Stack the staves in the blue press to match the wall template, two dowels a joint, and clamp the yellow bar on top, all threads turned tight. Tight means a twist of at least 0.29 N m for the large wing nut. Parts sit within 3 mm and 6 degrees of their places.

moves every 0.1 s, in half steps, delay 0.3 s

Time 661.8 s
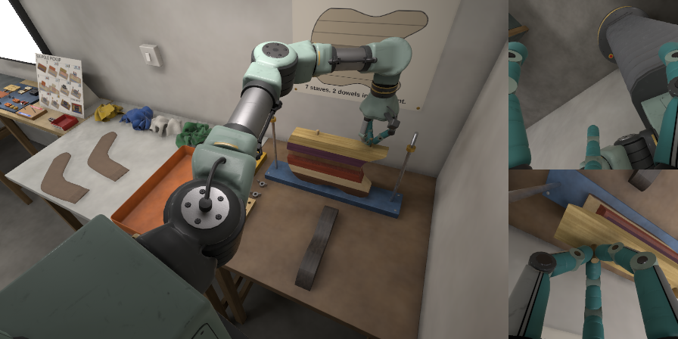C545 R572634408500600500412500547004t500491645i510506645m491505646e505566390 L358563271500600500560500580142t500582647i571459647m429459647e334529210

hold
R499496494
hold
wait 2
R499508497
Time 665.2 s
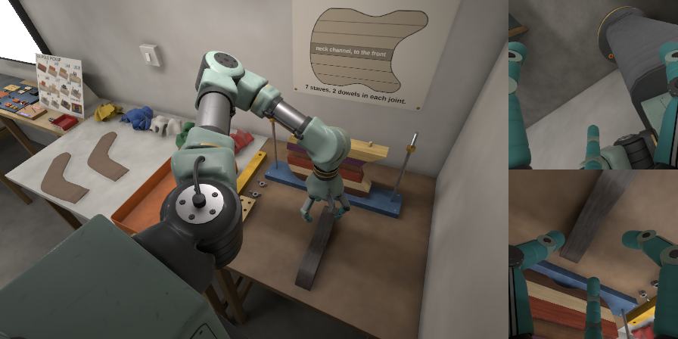C545 R531664368500600500411500546071t500456647i538522647m462522647e476571395 L358563271500600500560500580142t500582647i571459647m429459647e334529210

hold
hold
hold
R500518500
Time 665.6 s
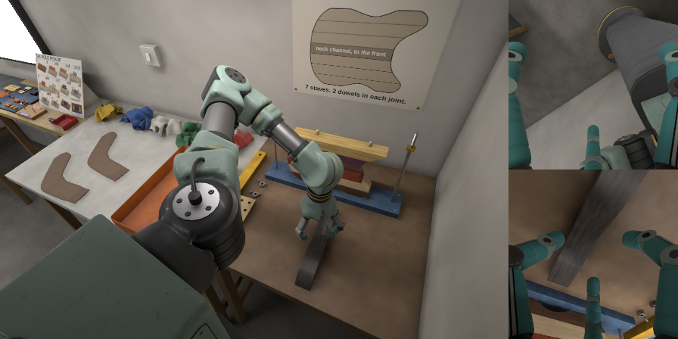C545 R528675363500600500411500546071t500456647i538522647m462522647e478579395 L358563271500600500560500580142t500582647i571459647m429459647e334529210

R501538503
R501558503e511534497
R502564501500498500500
R501558498
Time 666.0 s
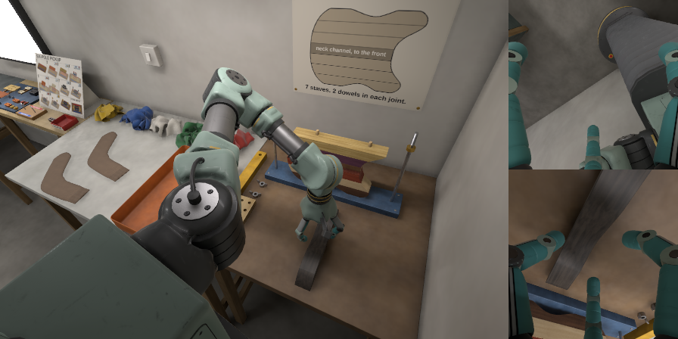C545 R528677363500600500411500546071t500456647i538522647m462522647e479580395 L358563271500600500560500580142t500582647i571459647m429459647e333529210

R501546498
R501528498
R499512497t500505500i496498500m504498500
R499502497t500512500i490494500m510494500
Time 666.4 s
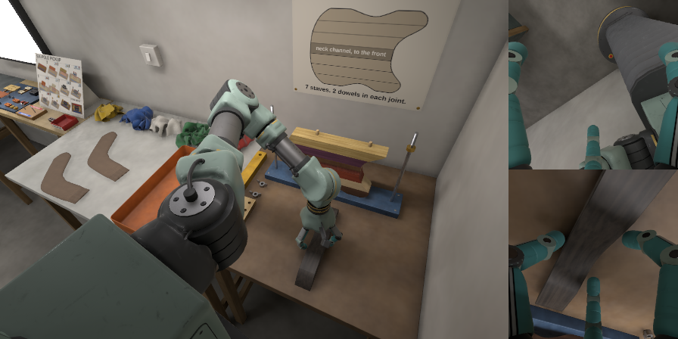C545 R528689364500600500411500545071t500456647i538522647m462522647e481587394 L358563271499600500560500580142t500582647i571459647m429459647e333529210

R499500497t500504499i495497499m505497499
Rt500507497i491494497m509494497
Rt500511496i487491495m513491495
Rt500513497
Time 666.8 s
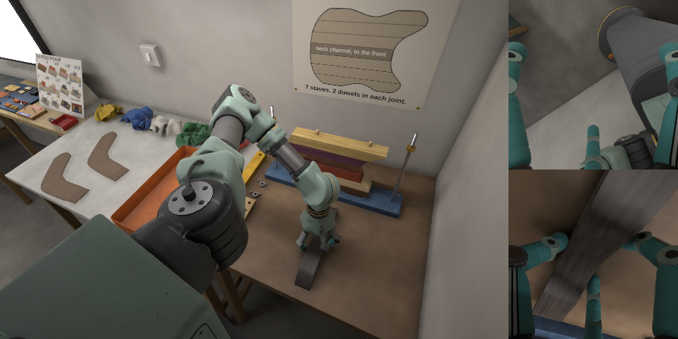C545 R528692364500600500411500545060t500462647i533520647m468519647e482590394 L358563271500600500560500580142t500582647i571459647m429459647e333529210

Rt500516496i489490496m511491496
Rt500517496i493490498m507490498
R502492497i495489498m505489498
R502470497t500515497
